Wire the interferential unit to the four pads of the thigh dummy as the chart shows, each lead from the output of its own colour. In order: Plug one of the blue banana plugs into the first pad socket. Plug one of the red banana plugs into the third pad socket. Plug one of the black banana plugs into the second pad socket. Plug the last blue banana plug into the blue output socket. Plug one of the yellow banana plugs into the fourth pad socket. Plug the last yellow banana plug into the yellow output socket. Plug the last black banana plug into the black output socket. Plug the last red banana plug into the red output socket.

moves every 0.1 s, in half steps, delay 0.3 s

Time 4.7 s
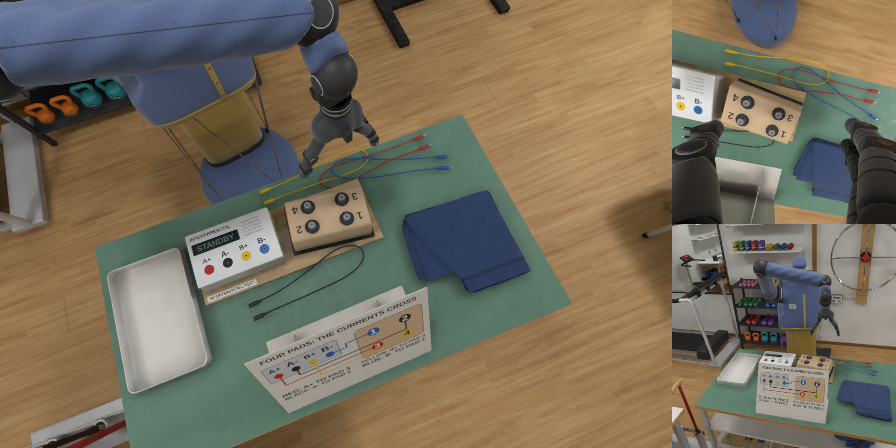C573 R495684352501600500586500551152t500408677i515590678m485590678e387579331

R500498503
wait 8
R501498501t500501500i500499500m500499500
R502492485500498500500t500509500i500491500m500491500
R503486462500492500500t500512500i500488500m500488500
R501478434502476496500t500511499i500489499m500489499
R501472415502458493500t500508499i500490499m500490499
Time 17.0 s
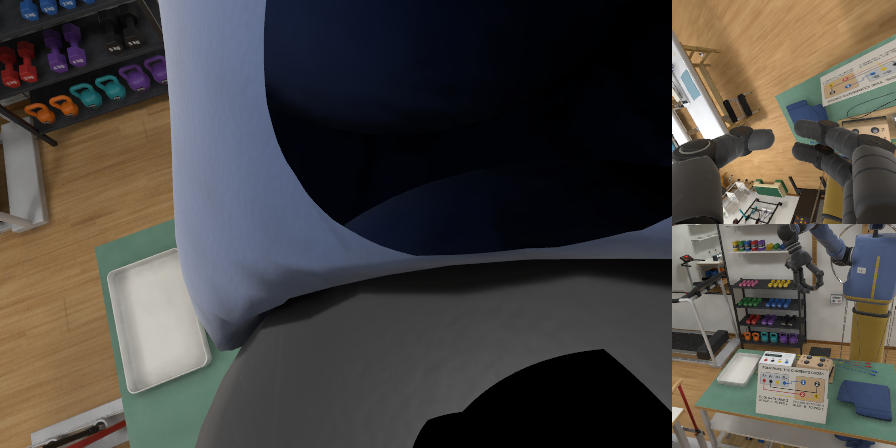C573 R534569247546589503413545519021t500477658i515521660m485521660e463511370

hold
hold
hold
R511510521502502501500
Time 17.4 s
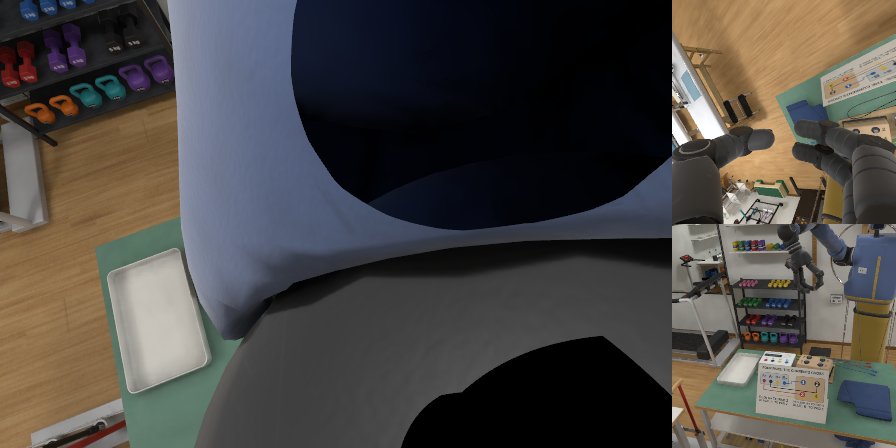C573 R533569247546589503413545519021t500477658i515521660m485521660e463511370

R514528540504506500500
R518550563512520496500
R524568580524534494500
R529580591535544494500
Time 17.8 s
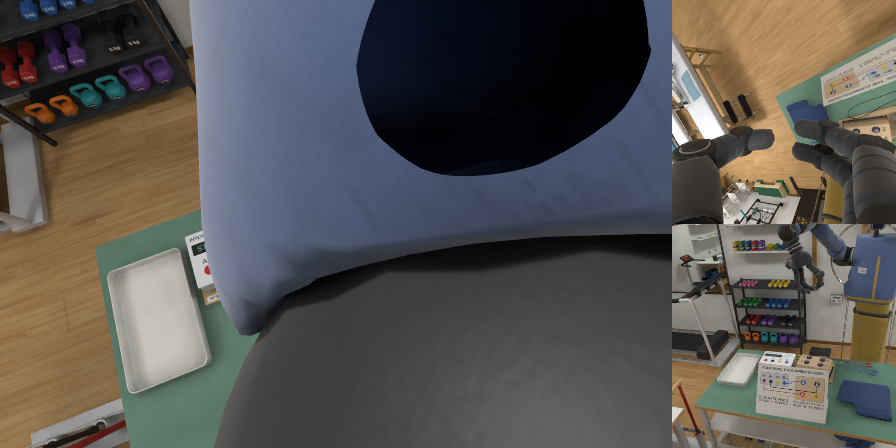C573 R535573251546589503413545522021t500477658i515521660m485521660e460508372

R531586590542548493500
R530588587547548489500
R528588586550544487500
R527588586555542487500
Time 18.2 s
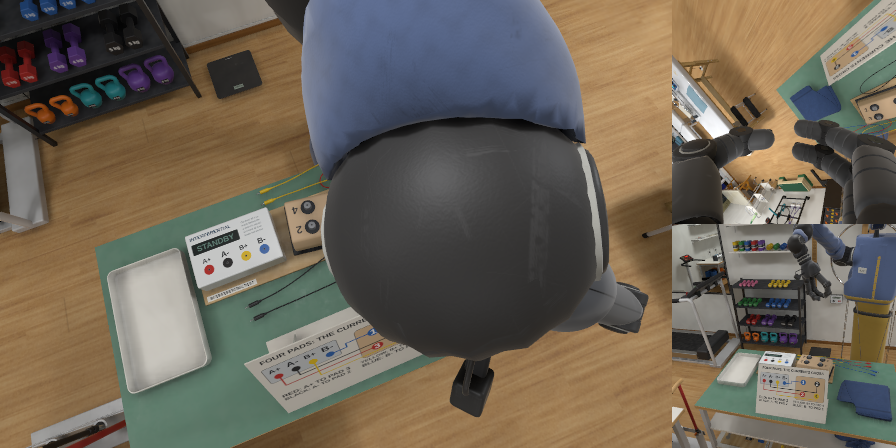C573 R540587266551586507424541551021t500477658i515521660m485521660e442510372

R526586587556540488500
R526588587559536491500
R528588588559532493500
R531590590548522493500
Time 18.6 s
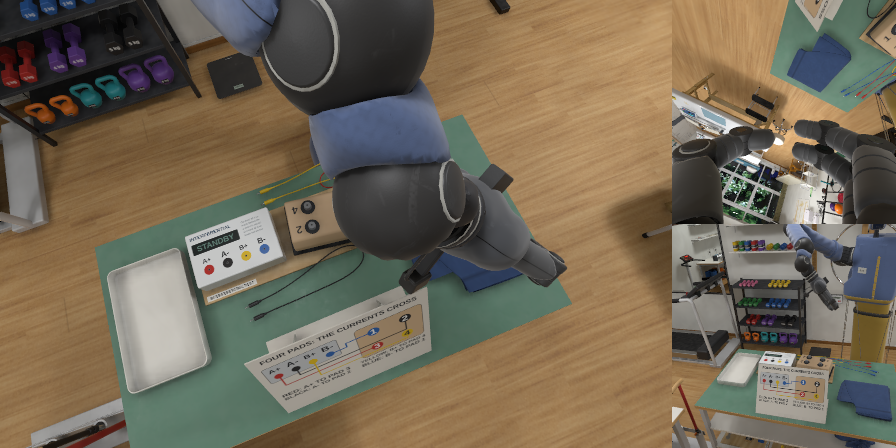C573 R546606284563576518450521584021t500477658i515521660m485521660e421531366

R531588590534510490500
R533586592521502489500e467596491
R533586592510498491500
R536584596
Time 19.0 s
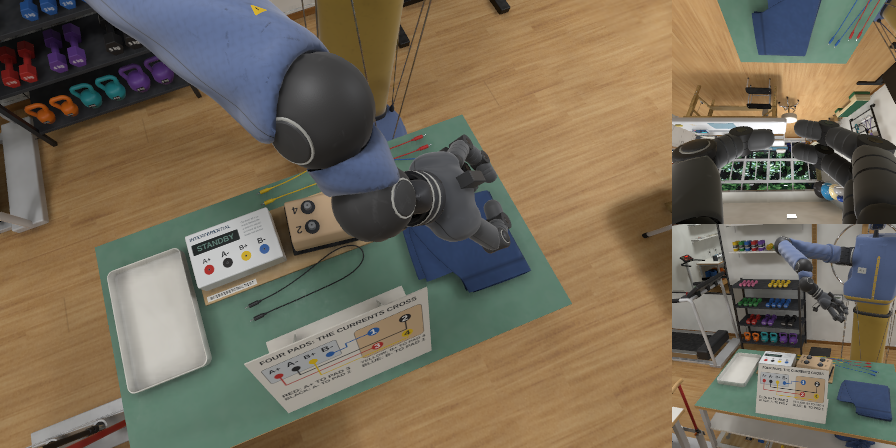C573 R552625303571563530469490594021t500477658i515521660m485521660e409557362

R537584596
R539580597499500502500
R539578597498502506500
R541576598495506513500e514524491
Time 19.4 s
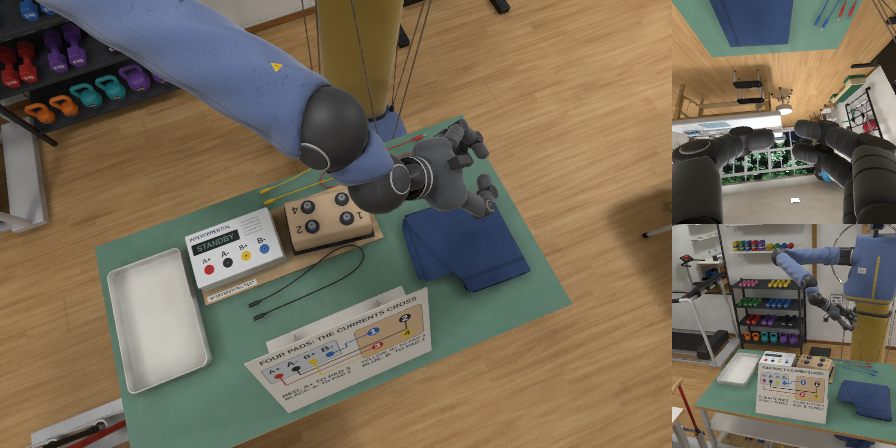C573 R558643322574558534468485594021t500477658i515521660m485521660e404570361

R541578598493508519500e531508486
R541578593487508527500e556490479
R540584589486510535500e582480472
R539590582484510541500e614474467
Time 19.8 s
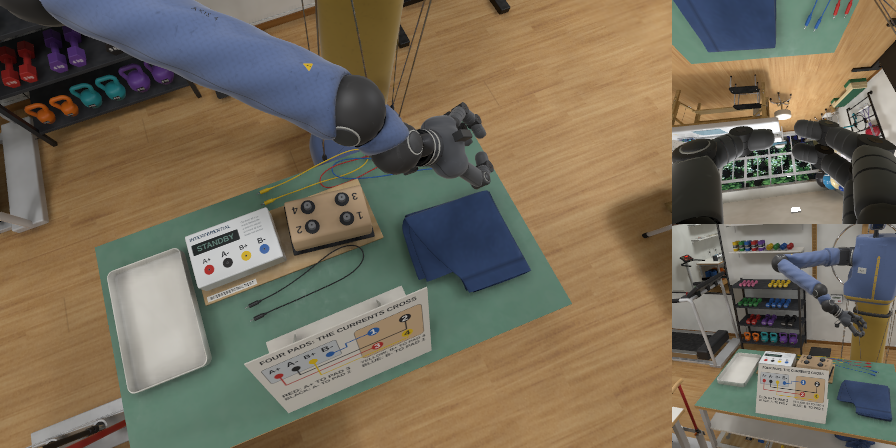C573 R568663345570565530473486595021t500477658i515521660m485521660e408576359

R535598574484512545500e633476466
R535602565484512545500e642516468
R531608557484512545500e642574472
R527608547485510544500e645576480
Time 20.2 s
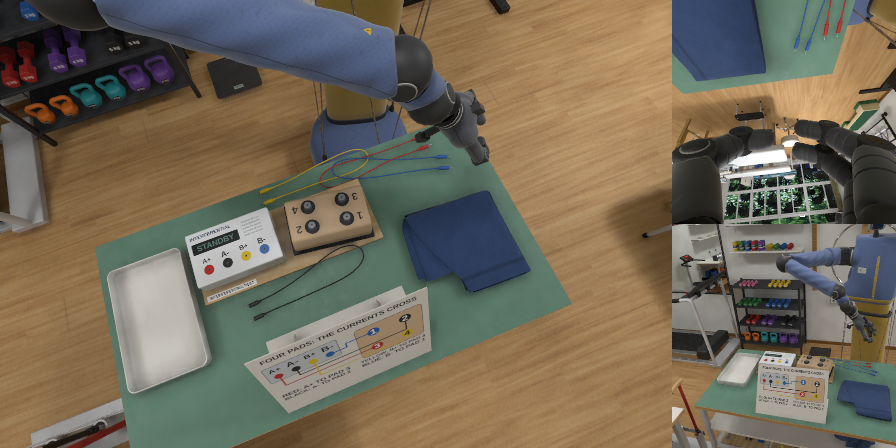C573 R575680360554582519482489598021t500477658i515521660m485521660e431572352

R521608538487510540500e658546491
R518612531489510539500e659536500
R518620526490508537500
R514626520492506531500e637562517
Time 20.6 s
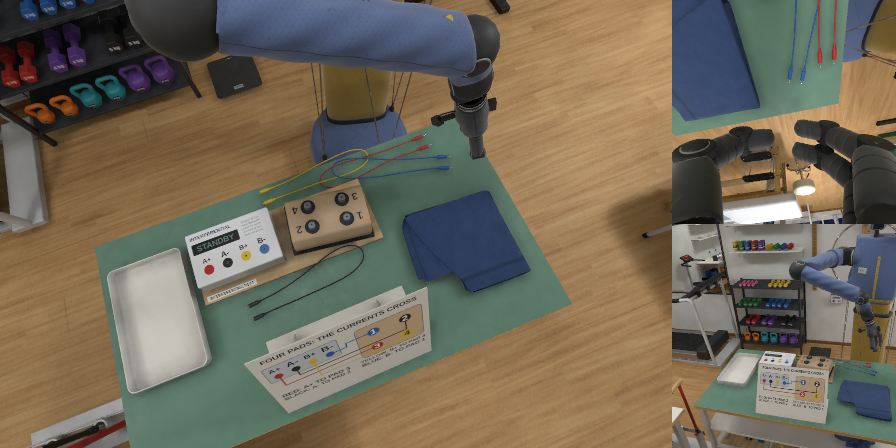C573 R580704370528596508493494600021t500477658i515521660m485521660e461584348

R510616513493504523500
R504598512496502516500
R503566508
R500534504
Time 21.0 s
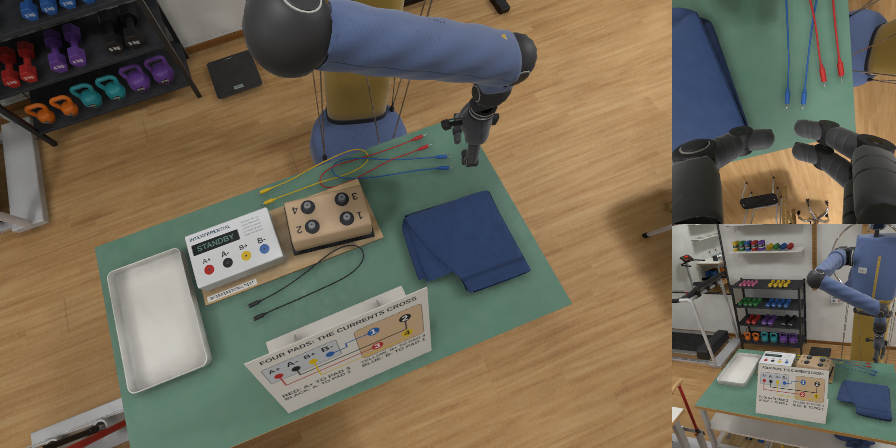C573 R583730374505600501499499600021t500477658i515521660m485521660e488596351

R499510504
hold
R501498503
hold
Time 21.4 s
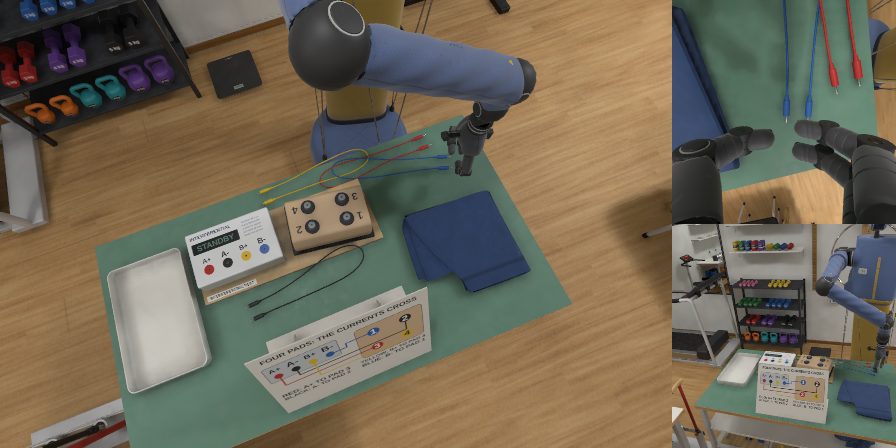C573 R583743376500600500499500600021t500477658i515521660m485521660e493603352

hold
hold
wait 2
R503496503
hold
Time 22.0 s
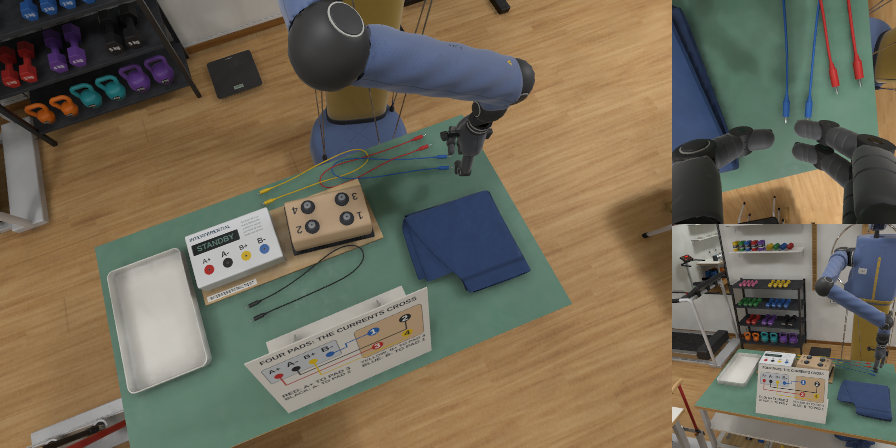C573 R583743376500600500499500600021t500477658i515521660m485521660e493603352

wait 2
R490508503
R480522503
R464542503500498500500
R456554502
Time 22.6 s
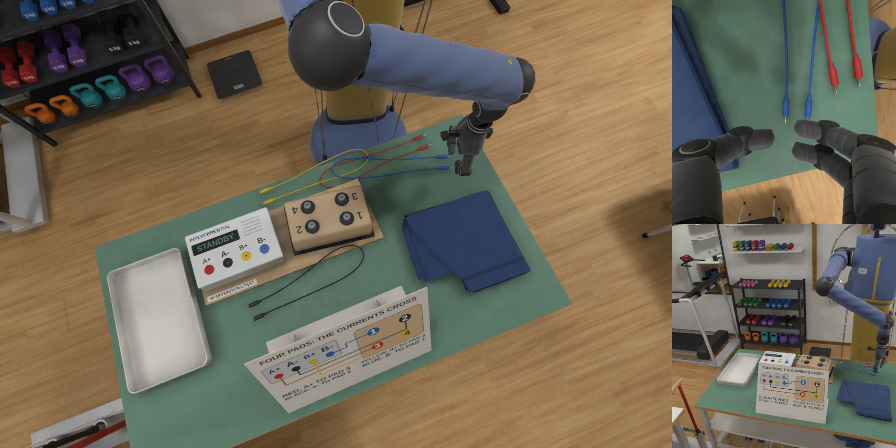C573 R582743376500600500499500600021t500477658i515521660m485521660e493603352

R469554503498498499500
R485544500
R498530495
R503518488500500500500
